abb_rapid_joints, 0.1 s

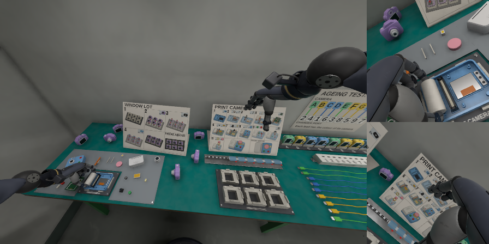R joints -4 119 20 126 95 -58 50, 450 -307 387, 0 0 -100, 100 0 0, 96, tips 15 -12 123, 21 106 124, 4 106 125, -13 107 122, -28 104 102. L joints 66 81 -102 92 114 -19 -19, 472 432 38, -5 -22 -97, -98 20 0, 35, tips 15 -12 124, 15 -79 125, 7 -45 62, -10 -43 56, -22 -42 51. Torso joints 740. Base. Camera 134 -9 657, 76 -8 -65, -11 -99 0
T_ROB_R: MoveAbsJ [-3.7,118.9,19.8,126.0,94.6,-58.0,49.7], vmax, fine, tool0;
T_ROB_R: g_MoveTo 96.0;
T_ROB_R: Set_thumb [14.9,-12.0,123.1];
T_ROB_R: Set_index [21.1,105.6,124.2];
T_ROB_R: Set_middle [3.9,106.3,125.3];
T_ROB_R: Set_ring [-12.6,106.7,121.6];
T_ROB_R: Set_little [-28.2,104.4,102.2];
T_ROB_L: MoveAbsJ [66.2,81.4,-101.8,92.2,113.9,-19.3,-19.0], vmax, fine, tool0;
T_ROB_L: g_MoveTo 35.2;
T_ROB_L: Set_thumb [15.3,-11.9,124.3];
T_ROB_L: Set_index [15.3,-78.9,125.3];
T_ROB_L: Set_middle [6.5,-45.3,62.4];
T_ROB_L: Set_ring [-10.0,-42.9,55.9];
T_ROB_L: Set_little [-21.9,-42.0,50.8];
Set_torso [740.0];
Set_base [0.0,0.0,0.0];

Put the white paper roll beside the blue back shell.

T_ROB_R: MoveAbsJ [-3.6,118.8,19.8,126.0,94.6,-58.1,49.7], vmax, fine, tool0;
T_ROB_L: MoveAbsJ [65.4,80.9,-101.8,91.8,114.5,-18.6,-19.7], vmax, fine, tool0;
T_ROB_L: g_MoveTo 19.6;
T_ROB_L: Set_thumb [16.2,-24.7,123.2];
T_ROB_L: Set_index [16.3,-67.1,124.3];
T_ROB_L: Set_middle [6.5,-44.5,62.9];
T_ROB_L: Set_ring [-10.2,-43.2,55.8];
T_ROB_L: Set_little [-21.3,-41.1,51.5];
